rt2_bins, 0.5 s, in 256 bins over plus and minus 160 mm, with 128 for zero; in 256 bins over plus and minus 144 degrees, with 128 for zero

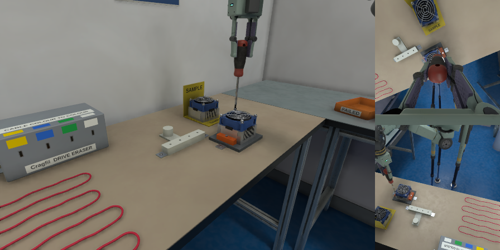R 750 -172 1072, 0 0 -100, -37 -93 0, 33. Base. Camera 314 400 1128, 71 -59 -40, -64 -77 1

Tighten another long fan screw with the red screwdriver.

0 127 129 128 128 128 71 205 128 128 128
